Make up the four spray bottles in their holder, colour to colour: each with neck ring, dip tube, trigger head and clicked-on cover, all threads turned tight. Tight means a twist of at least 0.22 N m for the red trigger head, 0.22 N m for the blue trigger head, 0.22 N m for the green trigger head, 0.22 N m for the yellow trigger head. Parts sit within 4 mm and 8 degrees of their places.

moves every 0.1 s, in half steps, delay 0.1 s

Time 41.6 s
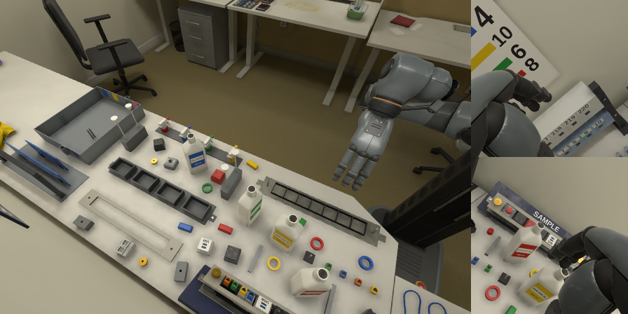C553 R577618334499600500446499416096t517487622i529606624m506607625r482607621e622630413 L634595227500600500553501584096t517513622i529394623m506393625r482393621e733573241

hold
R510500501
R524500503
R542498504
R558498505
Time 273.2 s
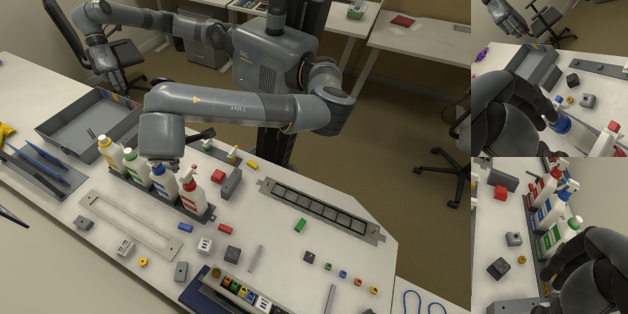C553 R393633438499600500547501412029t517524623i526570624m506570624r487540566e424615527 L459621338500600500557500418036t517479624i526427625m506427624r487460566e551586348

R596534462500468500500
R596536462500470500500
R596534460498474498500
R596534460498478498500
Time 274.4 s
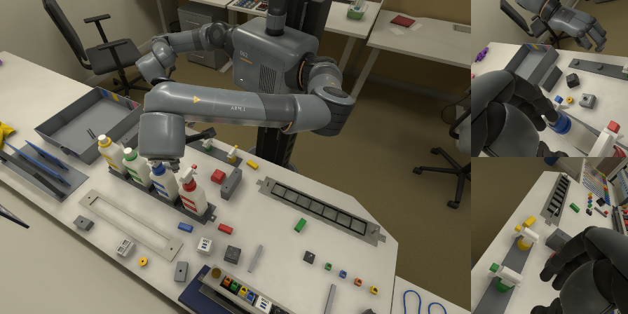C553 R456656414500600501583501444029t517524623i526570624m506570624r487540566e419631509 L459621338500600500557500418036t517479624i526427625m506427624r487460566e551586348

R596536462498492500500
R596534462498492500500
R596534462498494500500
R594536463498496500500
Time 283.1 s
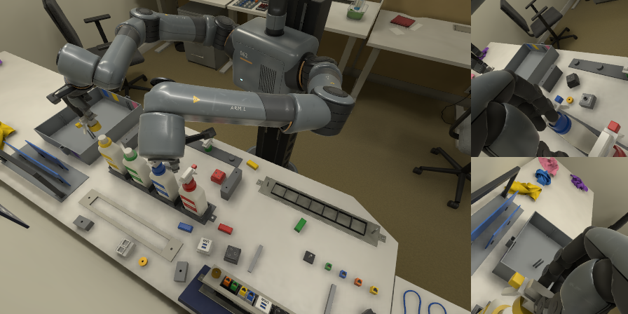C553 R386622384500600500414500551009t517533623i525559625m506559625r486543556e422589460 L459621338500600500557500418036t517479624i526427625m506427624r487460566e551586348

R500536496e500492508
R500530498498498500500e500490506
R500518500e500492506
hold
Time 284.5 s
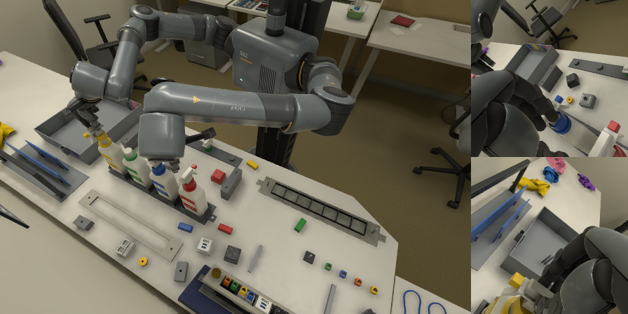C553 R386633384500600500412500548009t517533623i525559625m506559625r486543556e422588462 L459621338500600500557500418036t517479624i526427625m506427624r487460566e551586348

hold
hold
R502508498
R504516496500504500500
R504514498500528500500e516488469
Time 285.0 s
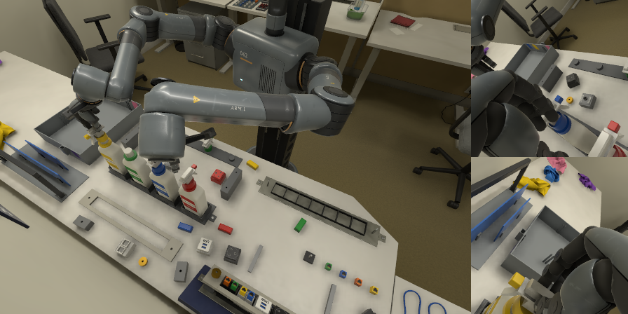C553 R386635383500600500412500548009t517533623i525559625m506559625r486543556e422589462 L459621338500600500557500418036t517479624i526427625m506427624r487460566e551586348

R502506500500556500500e535474444
R502502500500568500500e544476431
R502500500500564500500e544486433
R502500500500540500500
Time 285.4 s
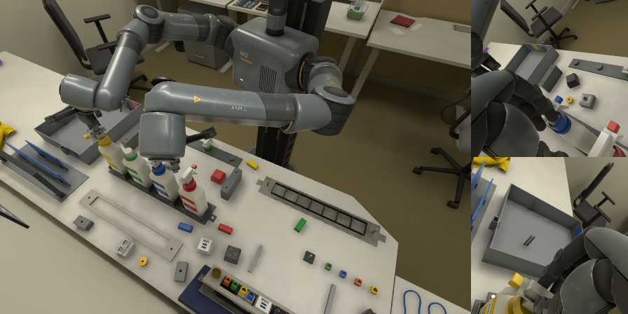C553 R387636383500600500438500579009t517533624i524558625m506559624r486543556e428585452 L460621338500600500557500418036t517479624i526427625m506427624r487460566e551586348

hold
hold
hold
hold
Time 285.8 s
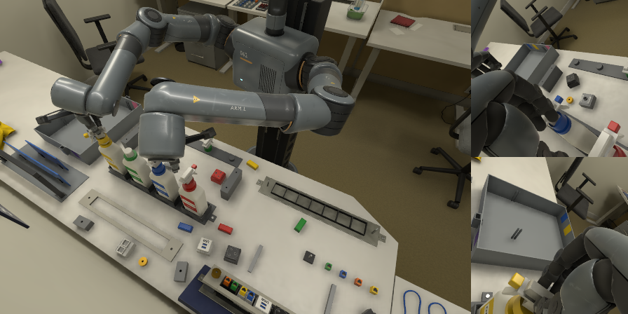C553 R387636383500600500448500585009t517533624i524558625m506559624r486543556e431585447 L459621338500600500557500418036t517479624i526427625m506427624r487460566e551586348

Rt502515495i500493497m500493497
Rt501505499i500498499m500498499e506490498
R498498500t500499500i500501500m500501500
Rt500499500i500501500m500501500
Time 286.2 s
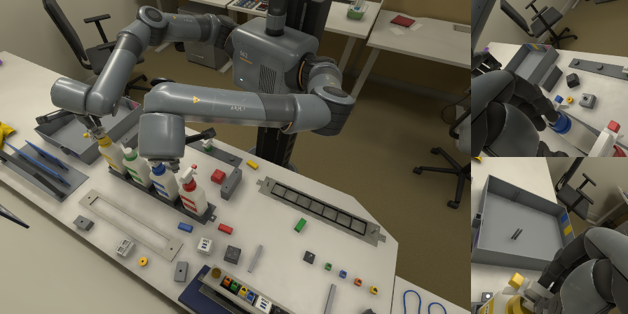C553 R387636383500600500448500585010t517532624i525559625m506559624r486543556e432584447 L459621338500600500557500418036t517479624i526427625m506427624r487460566e551586348

Rt500498500i500501500m500502500
Rt500498500i500502500m500503500
Rt500495500i501507500m500506500r500499502
Rt500490500i501512500m500511500r500499505
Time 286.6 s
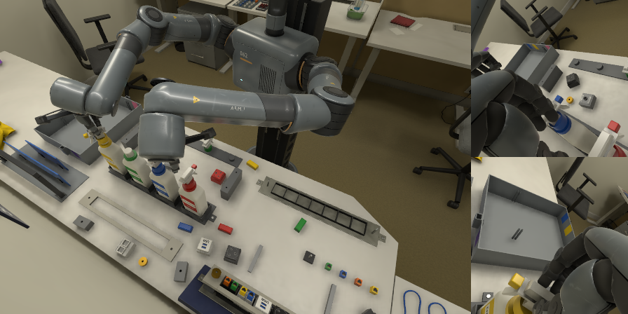C553 R387636383500600500448500585016t517529624i525561625m506562624r486543556e432584446 L459621338500600500557500418036t517479624i526427625m506427624r487460566e551586348

Rt500493500r500499505
Rr500499505
Rr500499505
Rr500499504
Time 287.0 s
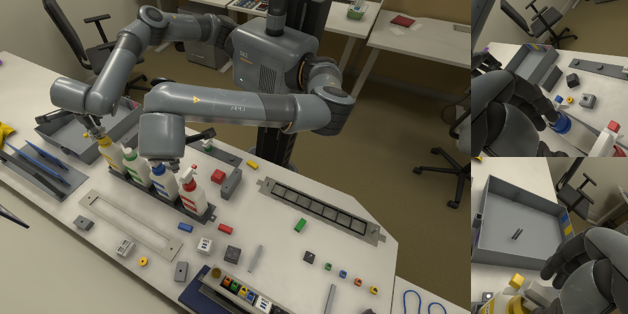C553 R387636383500600500448500585034t517522624i526572625m506572624r487541562e432584447 L459621338500600500557500418036t517479624i526427625m506427624r487460566e551586348

Rr500499503
hold
R500496500r500500501e508490498
R500480500r500500501e514478495
R502464500500494500500e514470499
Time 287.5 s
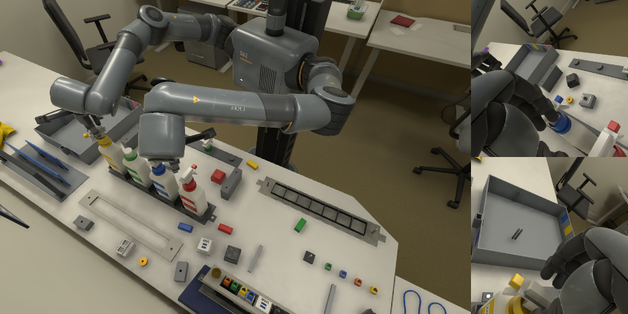C553 R386636383500600500448500585034t517521624i526572625m506572624r487540566e433583446 L459621338500600500557500418036t517479624i526427625m506427624r487460566e551586348

R502474500500464500500e498460532
R500490500500430500500
R498498502500408500500
R498502502500396500500
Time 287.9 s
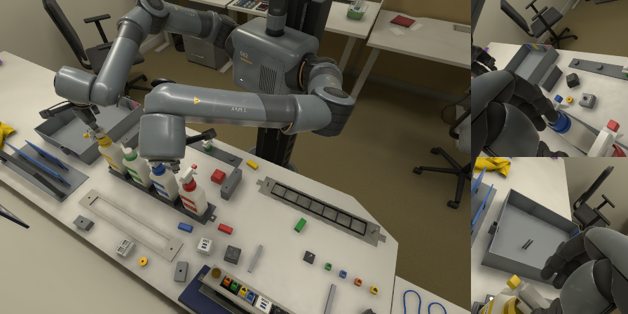C553 R387631383500600500427500568034t517521624i526572625m506572624r487540567e432575453 L460621338500600501557501418036t517479624i526427625m506427624r487460566e551586348

R500502500500392500500
R502502498500392498500
R502502498500392498500
R500500500500392498500e481516589
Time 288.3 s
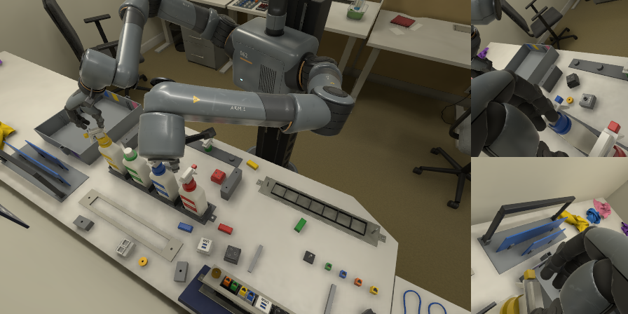C553 R387631383500600501400500495034t517521624i526572625m506572624r487540567e425573475 L459621338500600500557500418036t517479624i526427625m506427624r487460566e550586348

R498500500500392498500
R500500498498396498500
R498500498498404498500e492518533
R498500498498410498500
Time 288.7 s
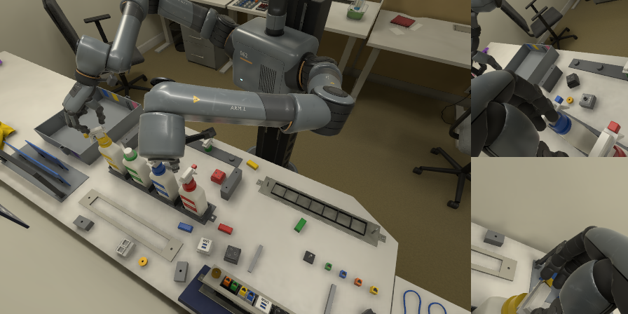C553 R388631383500600501434501425034t517521624i526572625m506572624r487540567e421577490 L459621338500600500557500418036t517479624i526427625m506427624r487460566e551586348

R500500498500410498500e484538493
R500500498500408500500e477562475
R500502498500406498500e477572455
R500502500500408498500
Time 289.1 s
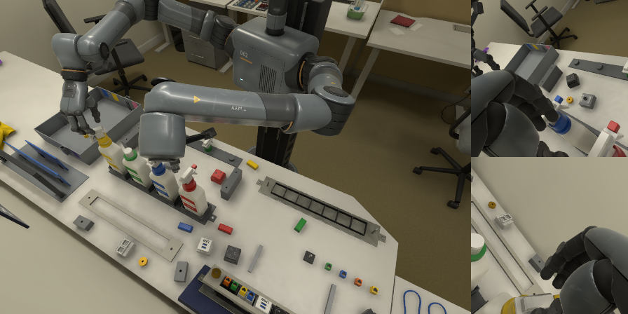C553 R387630382499600500497500400034t517521624i526572625m506572624r487540567e418585489 L459621338500600500557500418036t517479624i526427625m506427624r487460566e551586348

R502502500500418498500
R504500500500450498500
R502500500
hold
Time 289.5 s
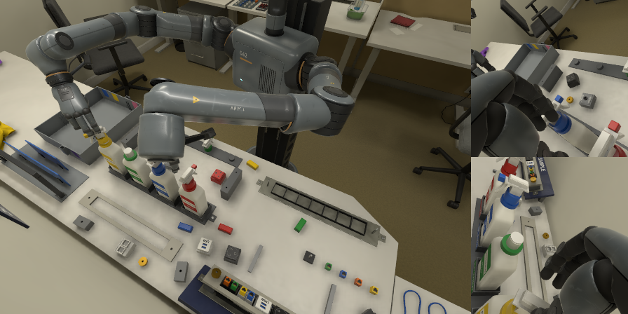C553 R388631382501600499550499413034t517521624i526572625m506572624r487540567e416594477 L459621338500600500557500418036t517479624i526427625m506427624r487460566e551586348

hold
hold
R500504500t500501500i500499500
R498514504t500506500i499495500m500495500
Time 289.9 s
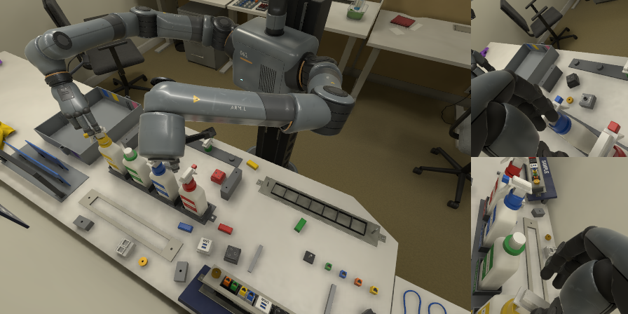C553 R387631382501600500551499414034t517521624i526572625m506572624r487540567e416594477 L459621338500600500557500418036t517479624i526427625m506427624r487460566e551586348

R496526508500498502500
R498524508t500506500i499494500m500495500
R498514502500500500500t500505500i499494500m500495500
Rt500505500i499494500m500495500
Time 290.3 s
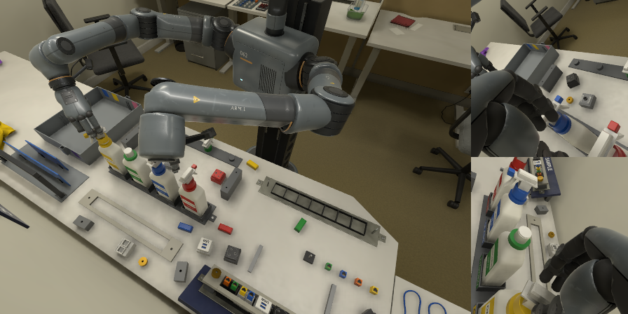C553 R387635383500600500551500414024t517527624i525567625m506567624r487540567e416595478 L459621338500600500557500418036t517479624i526427625m506427624r487460566e551586348

Rt500505500i499494500m500495500
Rt500505500i499494500m500495500
R500500502500506500500t500500499i500499500m500495500
R498502502500538500500t500503499i500497499m500499500
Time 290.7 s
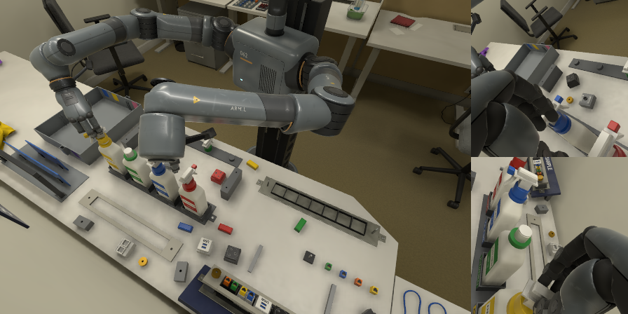C553 R387636383500600500551500414014t517531624i525561625m506562625r487540567e416595478 L459621338500600500557500418036t517479624i526427625m506427624r487460566e551586348

R498502502502572500500t501509497i500495498m500498498r500500499
R498502502500588500500m500499499r500500497e506468570
R500502502498590502500t502509498i500497499m500497499
R500502500500592502500r500500497
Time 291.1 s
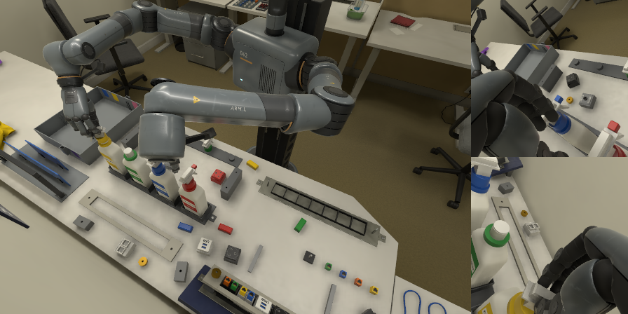C553 R386636383500600501510501400012t516532623i525559625m506562624r487540566e416592488 L459621338500600500557500418036t517479624i526427625m506427624r487460566e551586348

R500502500500592500500
R500502500498594500500
R500500500500600502500
R500500500500606502500e503484452
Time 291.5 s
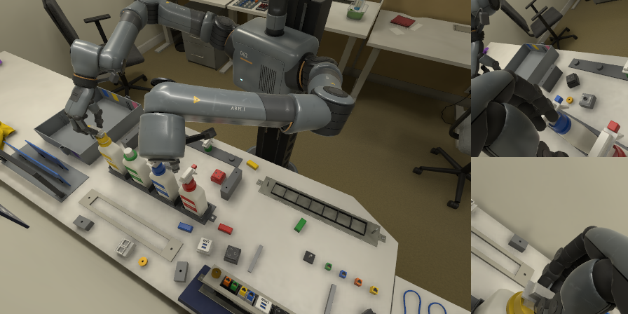C553 R387636383501600500444500417011t516533624i525559625m506562625r487540563e417587493 L459621338500600500557500418036t517479624i526427625m506427624r487460566e551586348

R500500498500610502500
R500500498500610502500
R502498500500610502500t502510498i500495499m500495498r500501499e517490405
R502498502502610502500
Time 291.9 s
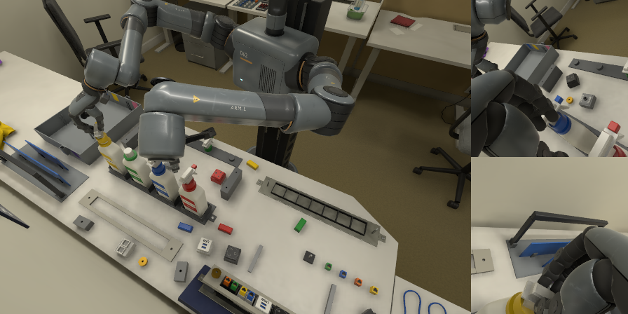C553 R386636383501600499402500482011t516533624i525559625m506561625r487540563e418585480 L459621338500600500557500418036t517479624i526427625m506427624r487460566e551586348

R502498502502610500500t502512496i500494498m500494497r500501498
R504498500500608500500t502513496i499493498m500493497e540500394
R504498500502600500500t502514496m500492497r500500498e556486397
R504496500502582502500t502516495i499492497e559486412
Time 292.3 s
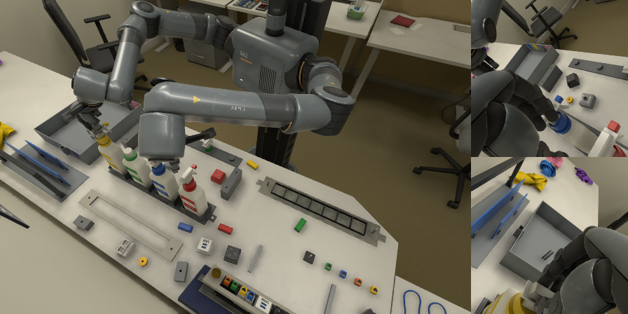C553 R386636384500600499420501560010t517533624i525559625m506561624r487542561e425585459 L459621338500600500557500418036t517479624i526427625m506427624r487460566e551586348

R504494500500544502500
R502494500500514500500t503517494i499491497m500491496r500501498
R500498502t503519494
hold
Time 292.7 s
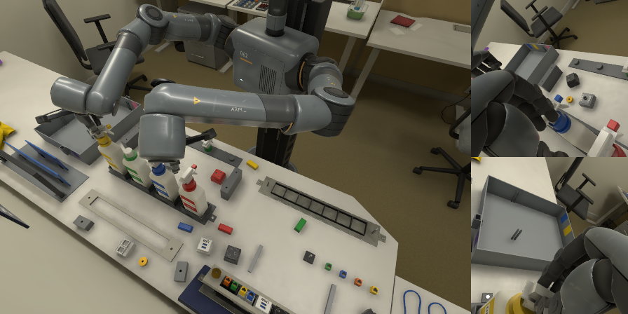C553 R387636383500600500448500586010t517533624i525558625m506561624r487542559e432583447 L459621338500600500557500418036t517479624i526427625m506427624r487460566e551586348

Rt503520493i499490497m500490496r500500499
Rt502518494i499490497
Rt501508498i500496499m500496499
Rt500499500i500501500m500501500r500500501e506490500
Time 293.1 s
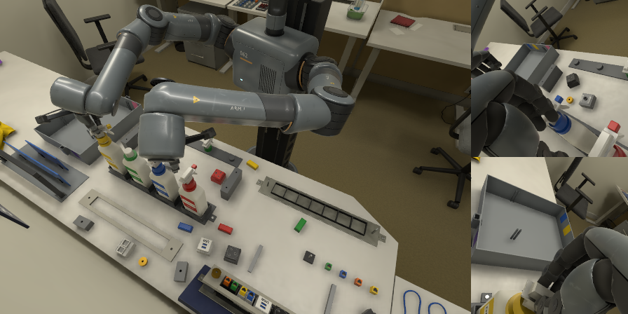C553 R387636383500600500448500586009t517534624i525559625m506561625r487542558e432583447 L459621338500600500557500418036t517479624i526427625m506427624r487460566e551586348

Rt500499500
Rt500499500i500502500m500502500
Rt500498500i500502500m500503500
Rt500496500i500504500m500504500
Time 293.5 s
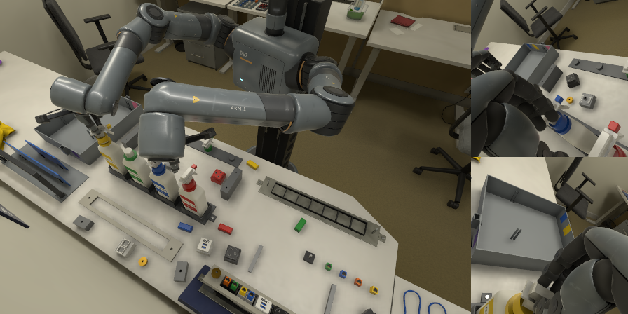C553 R387636384500600500448500586013t516532624i525561625m506562625r487542558e433582446 L459621338500600500557500418036t517479624i526427625m506427624r487460566e551586348

Rt500491500i501510500m500509500r500499503
Rt500491500i501510500m500509500r500499505
Ri501507499m500505499r500498506
Rr500499505
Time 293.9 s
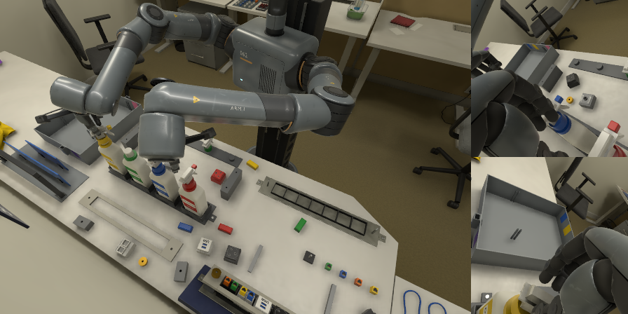C553 R387636384500600500448500586029t516524624i526569625m506571625r487541561e433582446 L459621338500600500557500418036t517479624i526427625m506427624r487460566e551586348

hold
hold
Rr500500501
R500498500
R500484500e512484497
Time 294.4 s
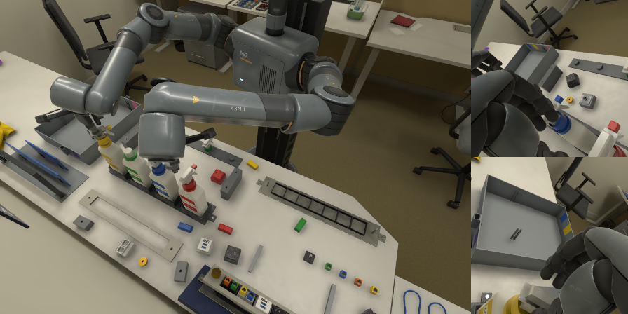C553 R387636384500600500448500586034t516521624i526572624m506572624r487540566e433582446 L459621338500600500557500418036t517479624i526427625m506427624r487460566e551586348

R500466500500498500500e520470495
R502466500500482500500e509466514
R502484500500460500500e492466539
R498496502500432500500e478462567
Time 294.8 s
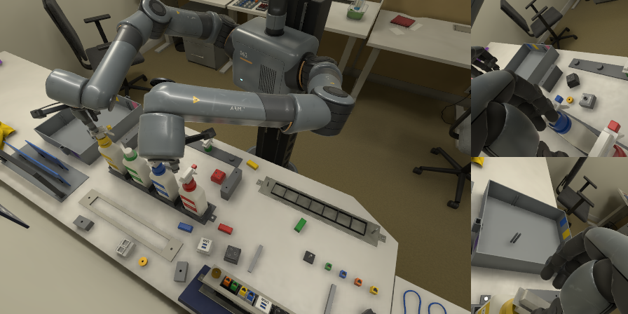C553 R387631383500600500444500583034t516521624i526572624m506572624r487540567e435577447 L459621338500600500557500418036t517479624i526427625m506427624r487460566e551586348

R496500502500410500500
R498502502500398500500
R500500500500396498500
R502500500500396498500
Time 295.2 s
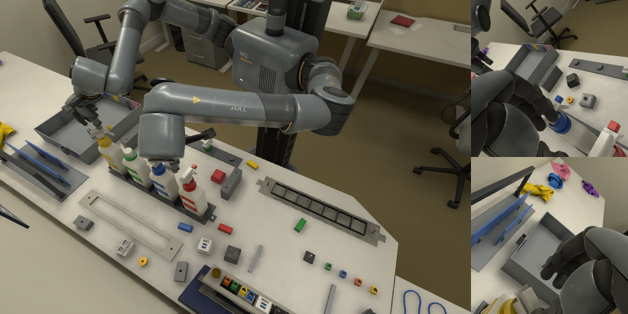C553 R386630384500600500406500534034t516521624i526572624m506572624r487540567e429570464 L459621338500600501557500418036t517479624i526427625m506427624r487460566e551586348

R500500500500396500500
R500502500500396498500
R500502500498396498500e486520573
R498500500498398498500
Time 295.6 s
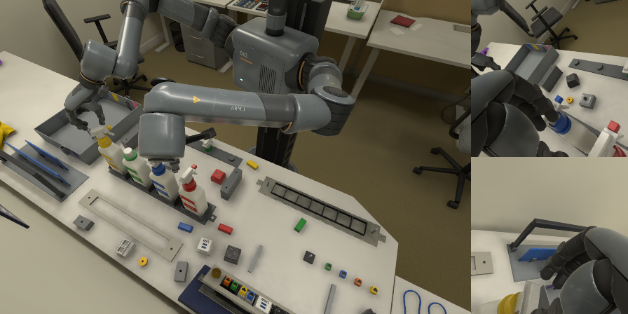C553 R387630383500600501410501457034t516521624i526572624m506572624r487540567e423573484 L459621338500600500557500418036t517479624i526427625m506427624r487460566e551586348

R498498500500404498500
R498500498500410498500
R498502498498412498500e482540499
R500500498498410498500e475560483
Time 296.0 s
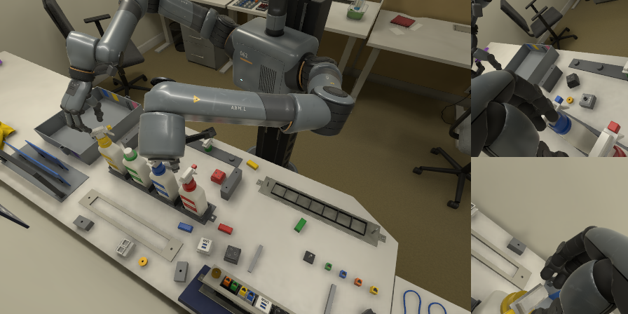C553 R387630383500600501461501408034t516521624i526572624m506572624r487540567e421578492 L459621338500600500557500418036t517479624i526427625m506427624r487460566e550586348

R500500500500404498500e474570457
R500502500502402498500
R500504500500414498500
R502502500500434498500
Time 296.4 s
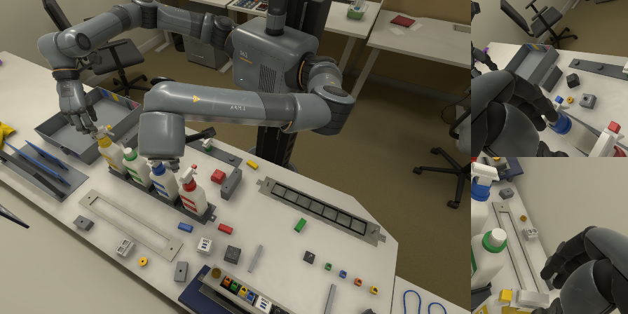C553 R387630383500600500529500404034t516521624i526572624m506572624r487540567e416590484 L459621339500600500557500418036t517479624i526427625m506427624r487460566e551586348

R502500500500464500500
hold
hold
hold
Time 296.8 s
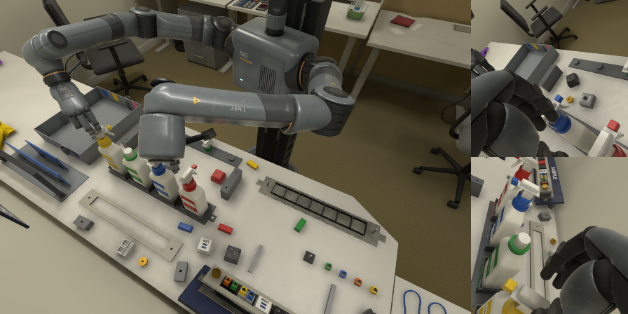C553 R387630383500600499557499418034t516521624i526572624m506572624r487540567e417593475 L459621338500600500557500418036t517479624i526427625m506427624r487460566e551586348

R500500500502500500500
hold
R502510500t500507499i500496500m500496500
R502526500
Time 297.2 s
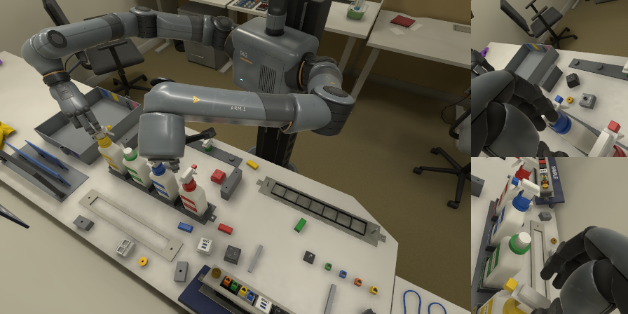C553 R387630383500600500557500418034t516521624i526572624m506572624r487540567e417593475 L459621338500600500557500418036t517479624i526427625m506427624r487460566e551586348

R502532500i500496501m500496501
R500522500t500504500i500496500m500496501
R500510500i500495500m500496500
Rt500503501i499494500m500495500
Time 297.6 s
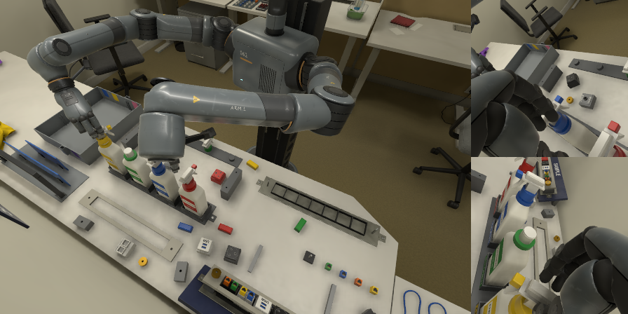C553 R387636383500600500557500418023t516528623i525567625m506567625r487540567e416595476 L459621338500600500557500418036t517479624i526427625m506427624r487460566e551586348

Rt500503500i500495500m500495500
Rt500504500i499494500m500495500
R500500500500512500500t500506500i499494500m500495500
R498500500500536500500t501504499i500498499m500498499e498484538
